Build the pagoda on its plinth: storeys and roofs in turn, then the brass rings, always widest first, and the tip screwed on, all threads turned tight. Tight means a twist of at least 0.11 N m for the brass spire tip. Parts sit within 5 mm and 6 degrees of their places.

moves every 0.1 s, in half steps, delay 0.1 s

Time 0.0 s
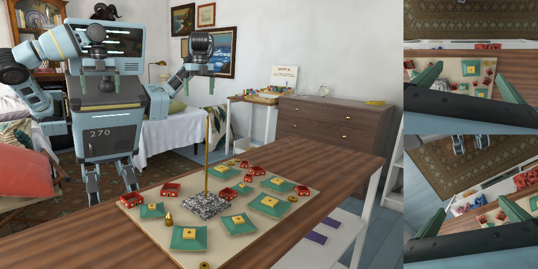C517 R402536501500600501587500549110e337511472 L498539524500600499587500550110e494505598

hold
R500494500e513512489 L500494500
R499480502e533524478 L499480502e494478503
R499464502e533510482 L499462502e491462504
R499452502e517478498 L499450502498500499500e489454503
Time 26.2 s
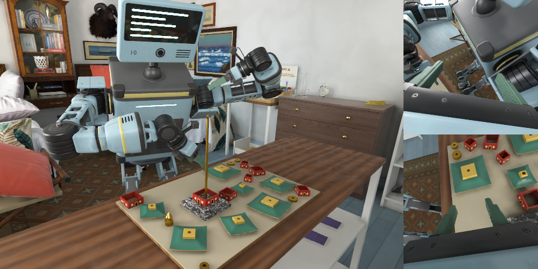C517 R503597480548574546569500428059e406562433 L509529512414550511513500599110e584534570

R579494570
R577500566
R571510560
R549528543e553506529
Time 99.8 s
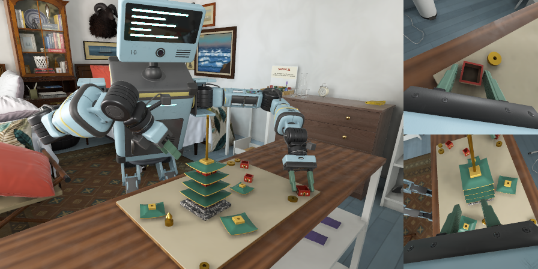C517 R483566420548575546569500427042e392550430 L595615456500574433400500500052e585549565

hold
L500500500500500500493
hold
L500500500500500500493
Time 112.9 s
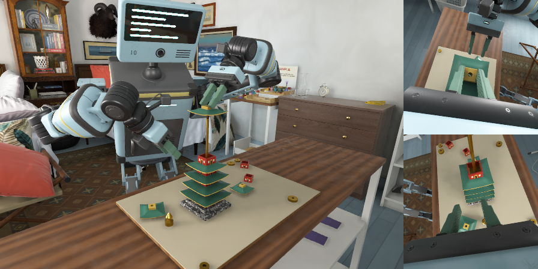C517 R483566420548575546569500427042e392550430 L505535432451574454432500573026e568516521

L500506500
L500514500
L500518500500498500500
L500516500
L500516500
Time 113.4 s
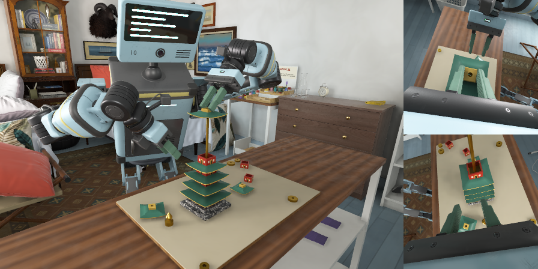C517 R483566420548575546569500427042e392550430 L505537432452574454431500572026e569517522

L500514500
L500510500
hold
hold
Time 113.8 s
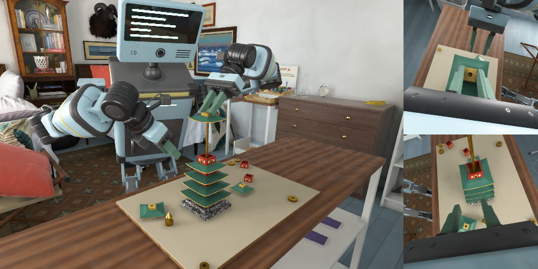C517 R483566420548575546569500427042e392550430 L505540432452574454431500572026e570518522

hold
L500524500
L500552500e510516503
L500576500e513524505
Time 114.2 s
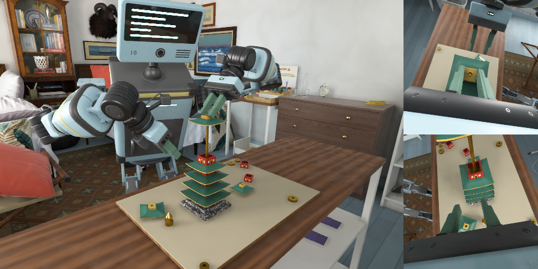C517 R483566420548575546569500427042e392550430 L505545432452574454431500572026e571520522

L500588500500502500500e514534504
L500592500e512536500
L500582500
L500560500
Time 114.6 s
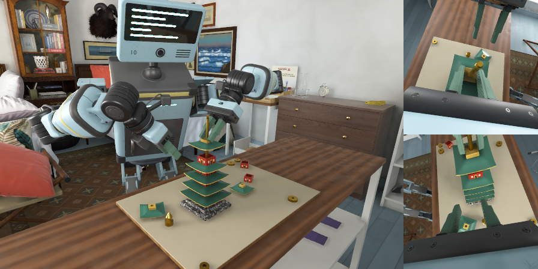C517 R483566420548575546569500427042e392550430 L505566432451575454432500573026e573527522

L500540500
L500518500
L500506500
hold
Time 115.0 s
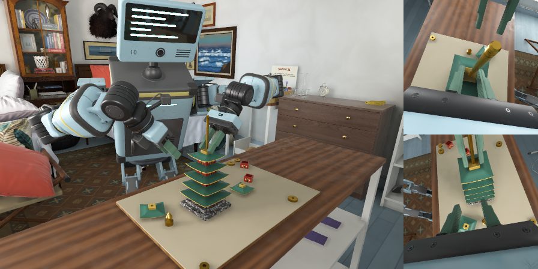C517 R483566420548575546569500427042e392550430 L505569432451574454432500573026e574529522

hold
L500504500500500500511
hold
hold
hold
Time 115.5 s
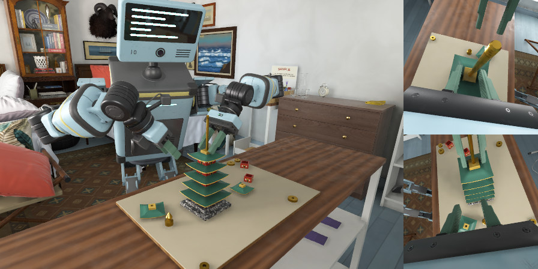C517 R483566420548575546569500427042e392550430 L505569432451574454432500573037e574530522

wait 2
R502500520 L510492511
R507500544 L523478520
R509500568 L531464530
R511498583 L535460535
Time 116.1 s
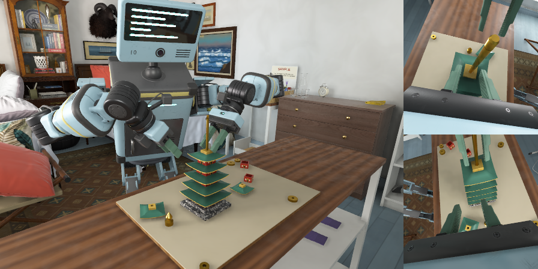C517 R484566426548575546569500427042e389551430 L509566434451574454432500573037e576529527

R512498590 L533464531
R513500591e488500500 L524472523
R512500590 L513486513
R510498585501500498500
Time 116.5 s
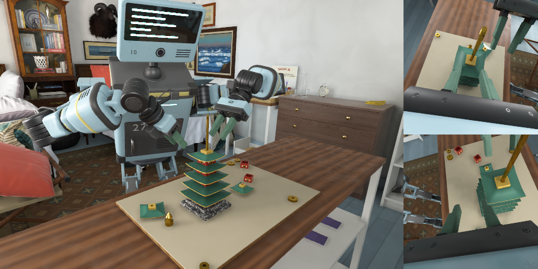C517 R486566446548575546569500427042e387552430 L515559441451574454431500573037e578528533

R510498571
R507500551
R504500525
hold
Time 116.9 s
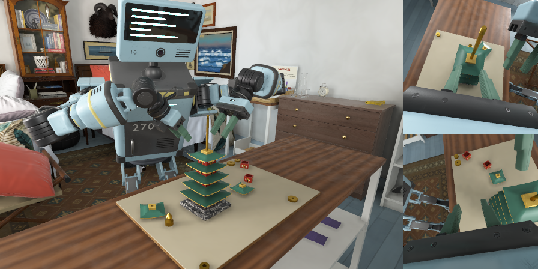C517 R488566460549574546569500427042e388552430 L515559441451574454432500573037e578528533

R500500500
hold
hold
B498503505
B496509512
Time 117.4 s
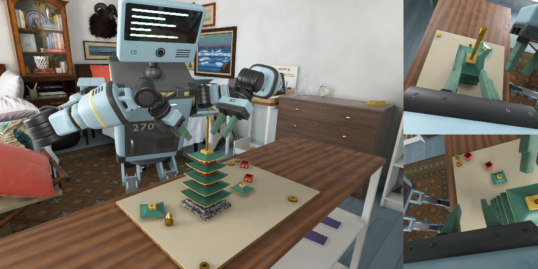C517 R488566460548574546569500428042e389552430 L515559441451574454431500573037e579528534

B493516521
B490522529
B488527536
B486530540
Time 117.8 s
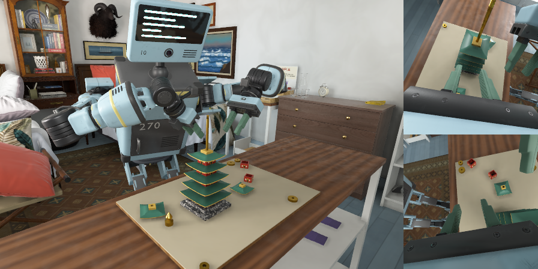C517 R503566472544574550575500434042e406552434 L531559455455574450425500567037e586528553

B485533544
B484534546
B484533545
B485532543
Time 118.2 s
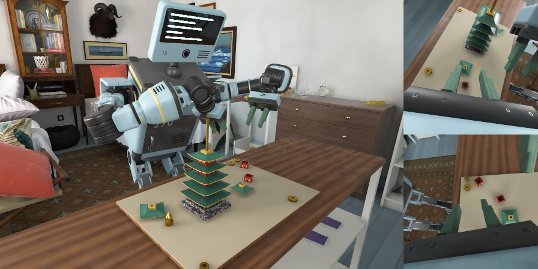C517 R524566494537574556583500444042e433552443 L554559481462574444417500556037e596528585

B486529539
B488525534
B491520527
B494514520
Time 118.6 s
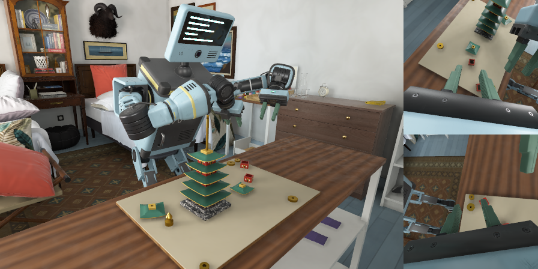C517 R538566513531574559588500453042e453552452 L570559504468574441412500547037e600528611

B497508511
hold
hold
hold
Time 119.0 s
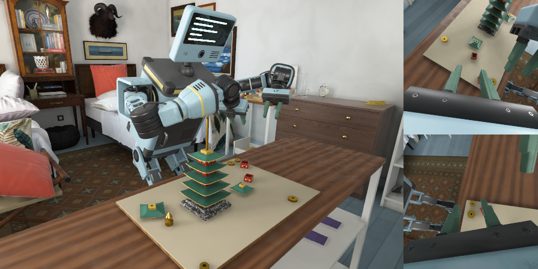C517 R540566516530574560589500455042e457552454 L572559507470574440411500545037e600528616

hold
hold
hold
hold
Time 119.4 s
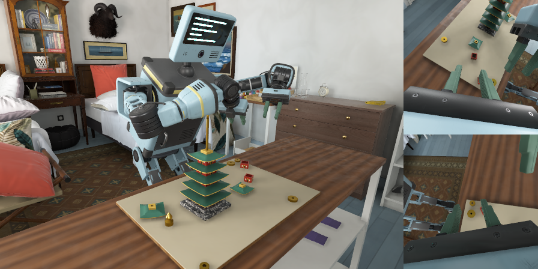C517 R540566516530574560589500455042e457552454 L572559507470574440411500545037e600528616

R504512499500514500505 L500484500
R510524497500532500500 L500466500
R515536496500548500500 L500450500
R518546493499560498500 L499442498
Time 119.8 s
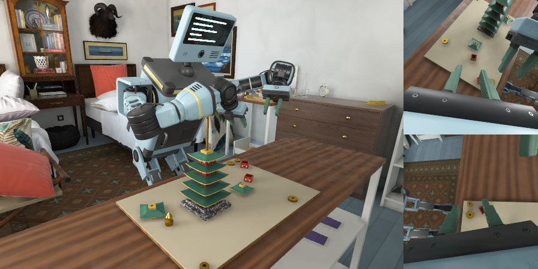C517 R542571516542574552578501437047e453553453 L572552507470574440411500545037e600526615

R519550492499564498500 L500448500
R519548492500566500500 L500462500
R521550493500566500500 L500480500
R521550493500566500500
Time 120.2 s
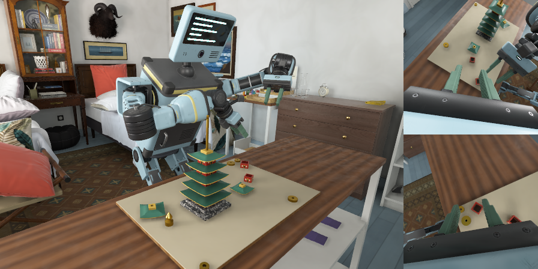C517 R546582514561575526540500408047e452554452 L572544507470574440411500545037e599523614

R519548492500566497500
R519548492500566497500e548530523
R516556494502562499500e553532529
R513560494500552500500
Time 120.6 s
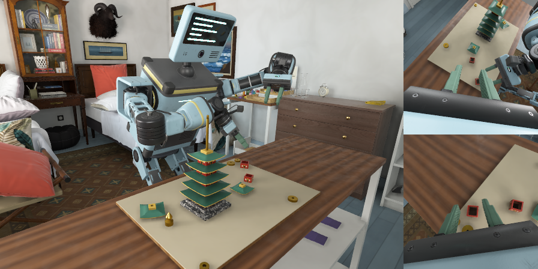C517 R550595513566575493489500401047e462560457 L572544507470574440411500545037e599523614

R509556495499534498500
R503548497500518500500
R500530500
R500510500 L500500500
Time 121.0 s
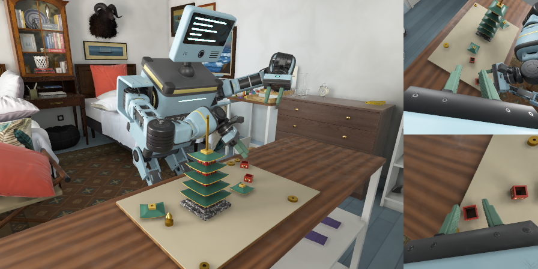C517 R551603512565575485477500403047e466567461 L572544507470574440411500545037e599523614

hold
hold
hold
R499514506
R500528510
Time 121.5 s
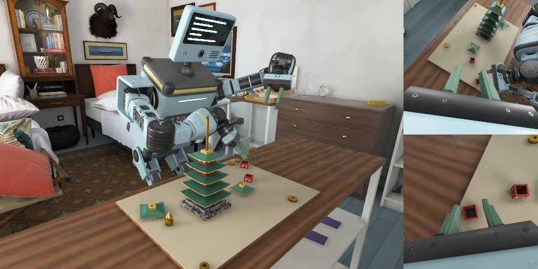C517 R551605512565575485477500403047e466568461 L572544507470574440411500545037e599523614

R500536510
R501538507499500498500
R500536503
R498530501e497512503
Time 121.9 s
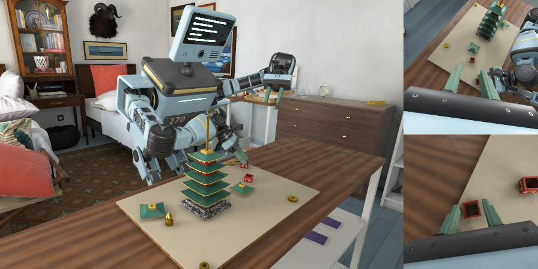C517 R551612514565574484477500403047e466573463 L572544507470574440411500545037e599523614

R500518500
R500506500
hold
R500500500500500500493
hold
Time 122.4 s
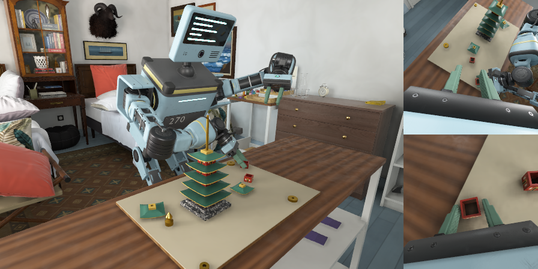C517 R551615514565574484477500403047e466574463 L572544507470574440411500545037e599523614

R500500500500500500493
R500500500500500500493
hold
R500500500500500500493
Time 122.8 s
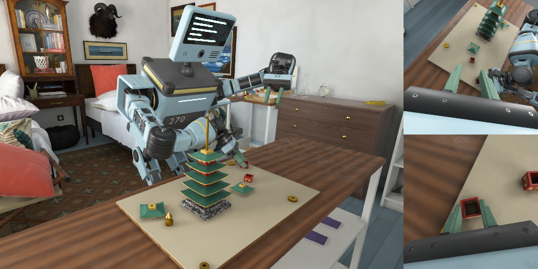C517 R551615514565574484477500403035e466574463 L572544507470574440411500545037e599523614

hold
R500500500500500500493
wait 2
R500472500
R497444497
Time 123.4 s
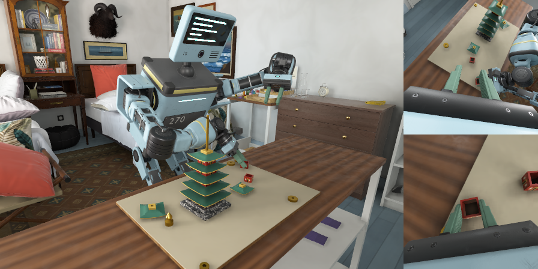C517 R551613514565574484477500403034e466573463 L572544507470574440411500545037e599523614

R490422482501504502500e497452481
R481412464501508502500e485444476
R471414443500512500500e467446470
R464424431500514500500e452454467
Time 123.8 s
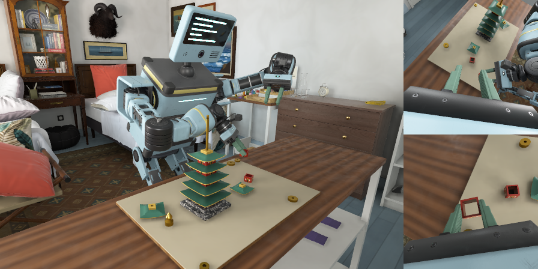C517 R547595507564574481472500404034e463562458 L572544507470574440411500545037e599523614

R459432425500516500500e446458469
R457432424500516500500e440458472
R457434424500516500500e437460474
R459434422500516500500
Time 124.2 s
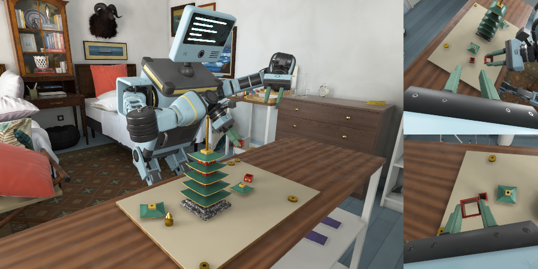C517 R538580490562574474461500408034e450553452 L572544507470574440411500545037e599523614

R457434424498516501500
R459432425498516501500
R459432425500516500500
R459434422500516500500
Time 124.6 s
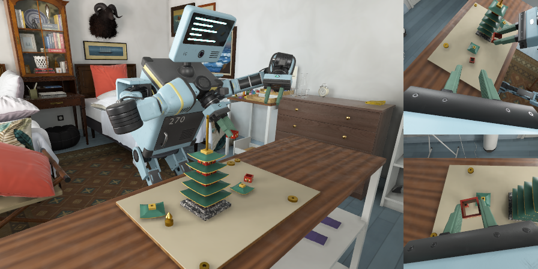C517 R529565474558574467450500413034e437546449 L572544507470574440411500545037e599523614

R459434422500516500500e445464496
R457432424500516500500
R457432424500516500500
R457434424498516501500
